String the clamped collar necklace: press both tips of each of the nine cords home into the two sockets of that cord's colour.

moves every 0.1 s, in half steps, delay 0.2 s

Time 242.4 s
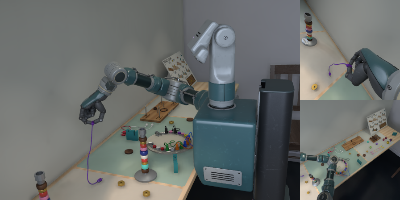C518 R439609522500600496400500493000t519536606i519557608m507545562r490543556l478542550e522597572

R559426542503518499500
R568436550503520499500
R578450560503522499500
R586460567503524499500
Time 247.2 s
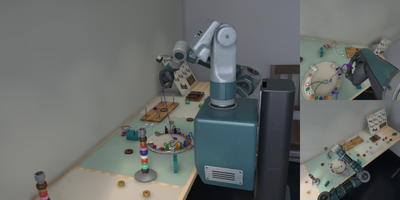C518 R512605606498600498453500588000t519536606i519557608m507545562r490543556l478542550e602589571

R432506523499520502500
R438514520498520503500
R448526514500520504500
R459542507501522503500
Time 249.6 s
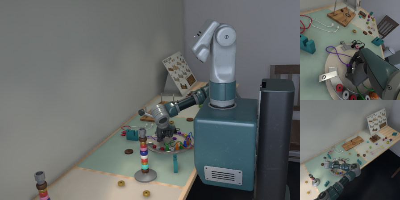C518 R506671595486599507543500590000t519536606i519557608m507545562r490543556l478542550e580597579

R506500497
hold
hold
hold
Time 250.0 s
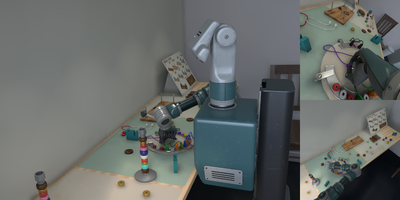C518 R508672595486599507544500590000t519536606i519557608m507545562r490543556l478542550e581597579

Rt500512493i502487491
Rt500501500i500499500
Rt500499500i499501500
Rt501498500i499502500
Rt501498499i500502499
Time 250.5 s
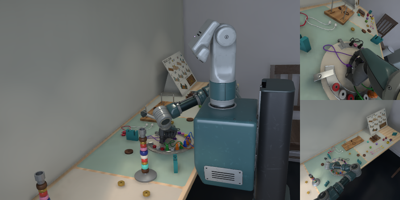C518 R508672595486599507544500590001t518535606i520557608m507545562r490543556l478542550e581597579

Rt500497500i500503500
Rt499495501i499506500m500499504r500498504l500499503
Rt499496501m500499506
Rt499498500m500500507r500498507l501498506
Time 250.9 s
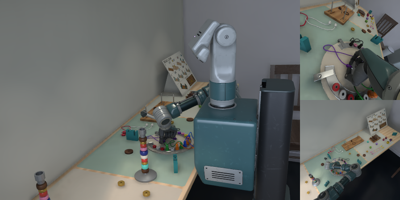C518 R508672595486599507544500590004t519533606i519559608m507545562r490543556l478542550e581597579

Rm500500506l500499503
Rm500500505l501498503
Rm500500504r500500502l501499503
R501494498r500500502
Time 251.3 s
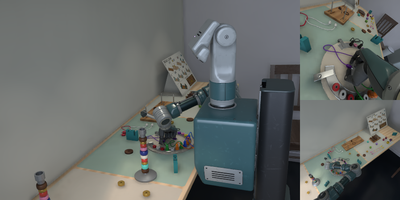C518 R508672595486599507544500590010t518529606i518564608m507544570r490541562l478540556e581597579

R501484498r500500502
R501476498502496501500l500500501
R501472498502490501500r500500501
R503468499502480501500
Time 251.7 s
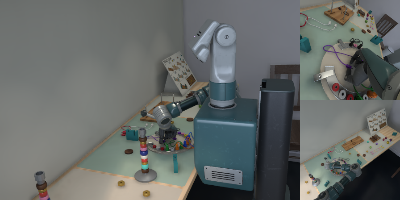C518 R508670595486599507544500590010t518529606i518564608m507544574r490541565l479539559e581597579

R504466505502470501500
R506472506501458503500
R507482508501448503500
R507490508501442503500
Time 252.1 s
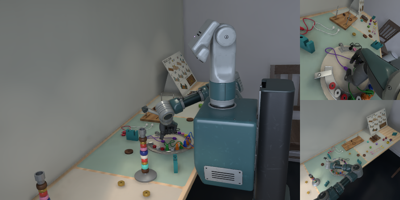C518 R509664595485599506532499595010t518529606i518564608m507544574r490541566l479539559e587593577

R508492509501438503500
R507494508501438503500
R507494508501438503500e546474471
R506496510500436504500
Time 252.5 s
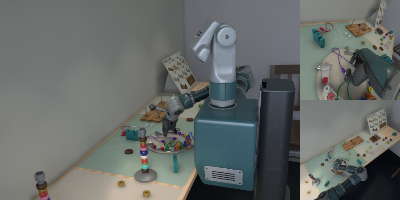C518 R510662597482598498493500600010t518529606i518564608m507544574r490541566l479539559e598586572

R506496510500436504500
R507496508499442502500
R503494506499450502500
R502494505501454503500
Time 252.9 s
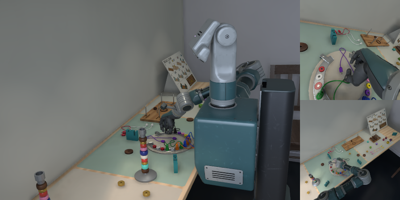C518 R511662599483598489450500586010t518529606i518564608m507544574r490541566l479539559e606580567

R503496506501458503500
R503498506501460503500
R504498505500460500500e502526504
R502496504500456500500
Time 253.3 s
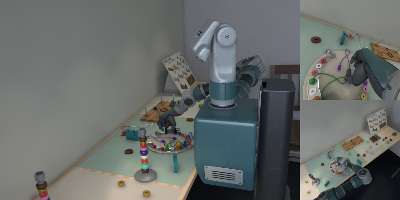C518 R512661601486598483424500565010t518529606i518564608m507544574r490541566l479539559e606576567

R502496504497448501500
R502496504497440501500
R502494504497436501500
R502494504497434501500
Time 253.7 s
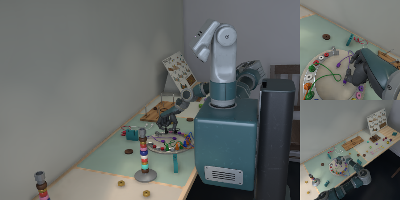C518 R513660602491597478408500538010t518529606i518564608m507544574r490541566l479539559e606582568

R503496506498436499500
R503496506498436499500
R504496505498436499500
R505496503498436499500
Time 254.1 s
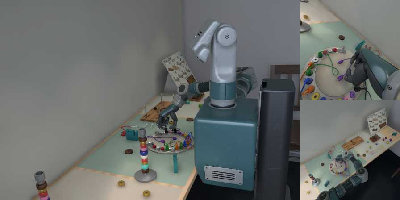C518 R514660604502597474400500494010t518529606i518564608m507544574r490541566l479539559e598588573

R505496503498436499500
R507496504499436497500
R507496504499438497500
R507498504498440496500
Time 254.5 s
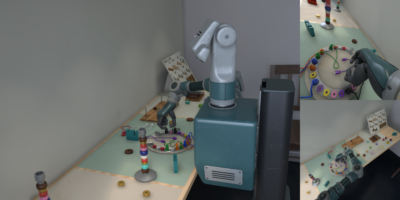C518 R515659605513596476413499450010t518529606i518564608m507544574r490541566l479539559e585593578

R506506501498444495500
R506512501500450496500e435508509
R506516501501458498500
R503516502501470498500
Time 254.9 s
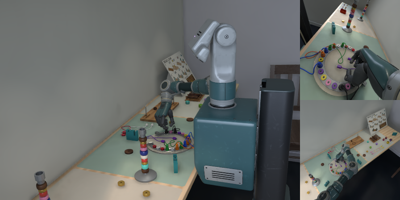C518 R516659607524596482442499418010t518529606i518564608m507544574r490541566l479539559e571598581

R504518498501480498500
R502516497501488498500
R502510497
hold
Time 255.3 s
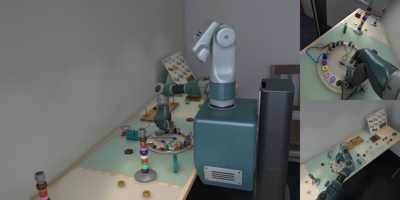C518 R517662608528595489463500407010t518529606i518564608m507544574r490541566l479539559e563599581

hold
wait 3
R504498498
hold
hold
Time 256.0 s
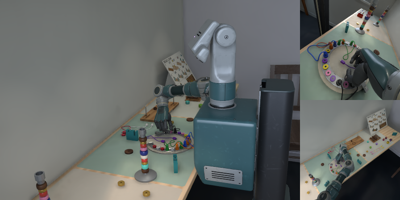C518 R517664608529595489465500406010t518529606i518564608m507544574r490541566l479539559e562599581

hold
R500498491500506500500
R502500485497512501500
R506506481499516502500
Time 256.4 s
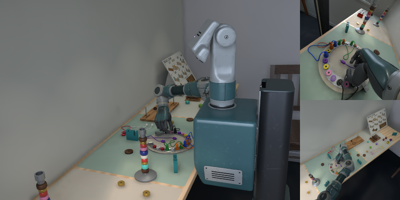C518 R517664608529595489465500406010t518529606i518564608m507544574r490541566l479539559e563599581

R506512481500518500500
R504518481500516500500
R502522488500512500500
R502524492
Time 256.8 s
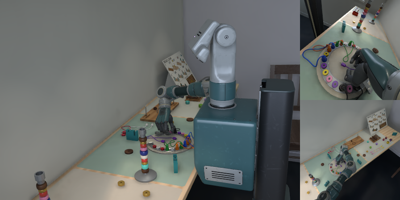C518 R518666605527595485454500411010t518529606i518564608m507544574r490541566l479539559e568599581

R500524496
R500520496
R500514496
R502508497
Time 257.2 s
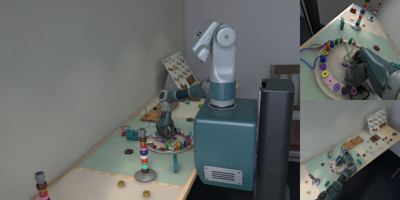C518 R518671604527595484451500413010t518529606i518564608m507544574r490541566l479539559e569600581

hold
R501500498
hold
Rt500503501i500497500
R501498498t500505500i500495500
R501496498i500495500
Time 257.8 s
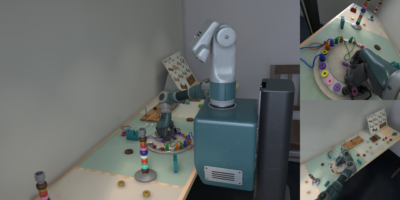C518 R518673604527595484451500413009t518530606i518564608m507544574r490541566l479539559e568601581

R499498497i500495500
R500500496i501495500
R502500497t500501500i501495500
Rt500502500i501495500
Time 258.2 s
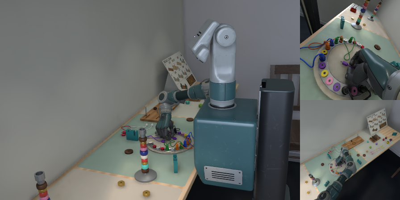C518 R518673604527595484451500413001t518534606i518558608m507544574r490541566l479539559e568601581

Rt499503501i500495500
R501500498t499503500i500495499
Rt500503500i501495499
Rt500504500
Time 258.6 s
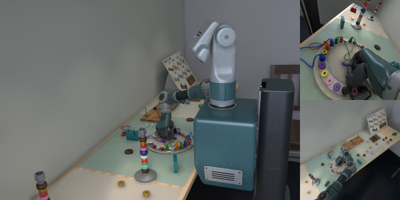C518 R518672604527595484451500413000t518537606i519552608m507544574r490541566l479539559e568601581

Rt500504500
Rt500505497i500495496
R500500496t502515491i503486489m500500497r500500497l500501498
R500490496502500501500t503523483i505479481l501500497
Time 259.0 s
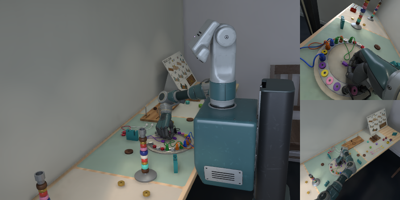C518 R518672604527595485451500413000t518538607i520551609m507544574r490541566l479539559e568601581

R502478497502500504500t504524482i506478481m500500497r500500497l501500497
R504464498507500508500t504523483i505479482m500500497r500500497l501501497
R504456498508500514500t503519487i504483486m500500497r500500497l501501498
R507450499513500521500t502516490i503486489m500500497r500500497l500500498
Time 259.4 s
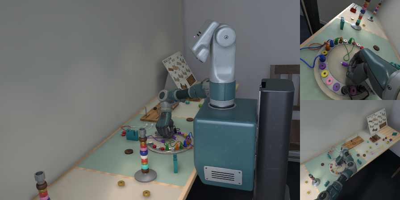C518 R518670604525596486451500413000t518539606i520549607m507544571r490540563l479539556e569600581

R510450503517498530500t502512493i503488492m500500497r500500497l500500498
R513456505522498538500t502514492i503487491m500500497l500500498
R517466507526498544500m500500497r500501497l500501498
R519476506529496551500t502517489i503485488m500500497
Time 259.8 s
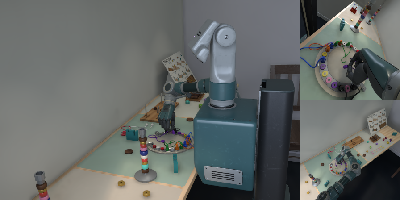C518 R519661605508600496452500413000t518539606i519549607m507544567r490540559l479540553e581595579

R522482510530496556500t503519487i504483486l500501499
R522484510532496557500t503521485i504481484m500501498r499501499l500501499e582482457
R524488511530498556500t504523483i505479482e572496458
R525494517528498552500t503520486i504482485l500501499e557510464
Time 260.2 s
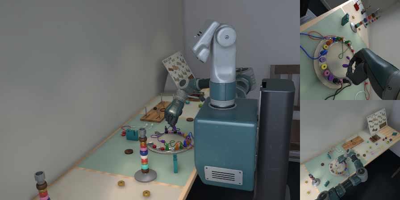C518 R521656608471594515453500412000t518539606i520549607m507544564r490541557l479541552e599589573

R528500523524498543500t502516490i503486489m500501498r500501498l500501499e545526470
R526504524520496534500t502513492i503488491m500500499
R522508522513496526500r500501499
R519510520508498514500r500501500
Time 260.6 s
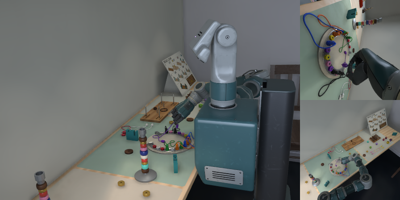C518 R525655613441575530454500411000t518539606i520549608m507546562r490542555l478542550e612590564

R513510517503500506500m500500501e499538497
R508506509l500500501e498536499
R504502505500500500500e498522499
hold
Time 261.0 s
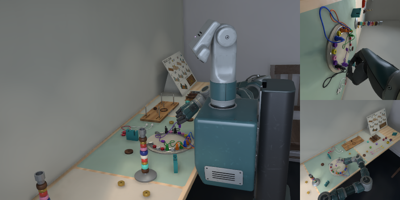C518 R528656617433567533455500410000t518539606i519549608m507545562r490543555l478542550e614598562

hold
hold
hold
hold
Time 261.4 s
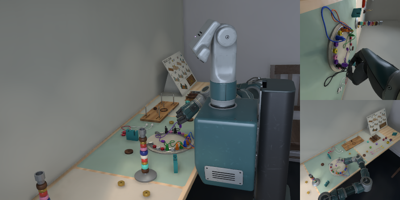C518 R528657618433567533456500410000t518539606i519549608m507545562r490543555l478542551e614598562

hold
hold
R497500498
hold
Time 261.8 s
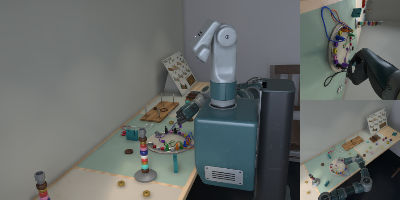C518 R528657618433567533456500410000t518539606i519549608m507545562r490543555l478542551e614598562

R499498497
hold
hold
hold
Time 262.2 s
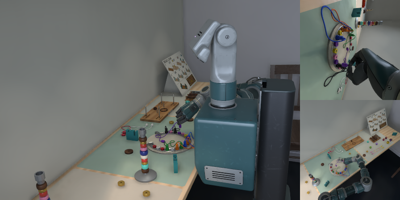C518 R528657618433567533456500410000t518539606i519549608m507545562r490543555l478542551e614598562

hold
hold
R498504496
R495508493e497512501
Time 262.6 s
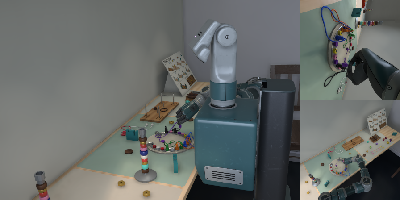C518 R528657618433567533456500410000t518539606i519549608m507545562r490543555l478542551e614598562

R493510492e498514499
R495510493e498516499
R497510494e498512499
R498506496e498512499
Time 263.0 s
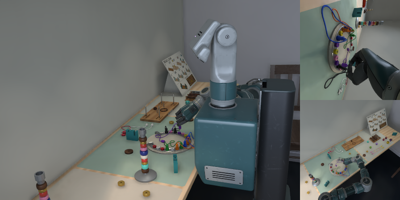C518 R527658617433567533456500410000t518539606i519549608m507545562r490543555l478542551e614600562

R499506497e494516503
R498506499e495514502
R498506499e494514503
R499506497e498512499
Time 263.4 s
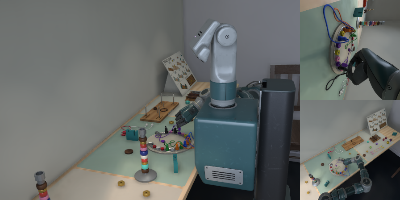C518 R527660616433567533456500410000t518539606i519549608m507545562r490543555l478542551e614603562

R501508498e495516502
R501514498e495514502
R502516501t502516490i503486489e496512500
R503518499t503518488i504484487e496514500
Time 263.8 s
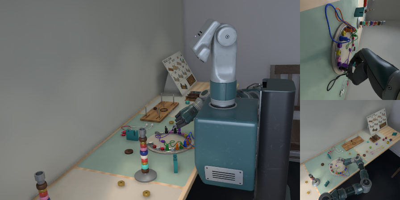C518 R527661616433567533456500410000t518539606i519549608m507545562r490543555l478542551e614605561

R504518500t503520487i504482486e496514500
Rt504522485i505480484e497508501
Rt504524482i505478481
Rt504525481i506478480
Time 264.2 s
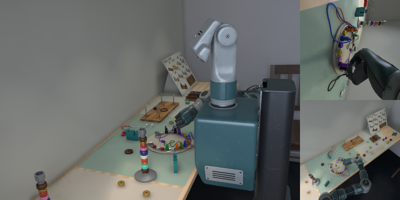C518 R527662617433567533456500410000t518539606i520549607m507545562r490543555l478542551e613608561

Rt504524483i505479482
R499502497t503520487i504482486l501500500
R499494497t502516491i503485490
R499486497t501512494i502489493m500500499r500501499l500500499
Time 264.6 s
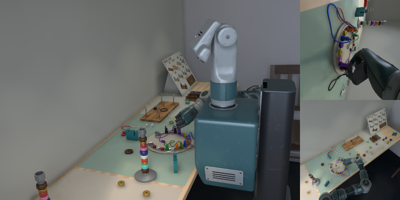C518 R527662617433567533456500410000t518539606i520549607m507545562r490543555l478542551e613608561

R500480496t501507496i502493495m500501497r500501498l500501498
R501476494t501504498i501496497m500500499r500500499l500500499
R502480492t500504498m500499502r500499501l501499501
R501488494t500504498i501496497m500499504r500498504l501498503
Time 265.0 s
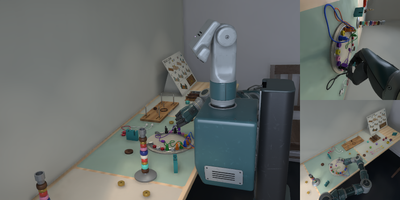C518 R527660617434567533456500410000t517538607i519550608m507546560r490544554l478543549e614607561

Rm499499505l501498504
Rr500499504
Rm500499503
Rl500500501
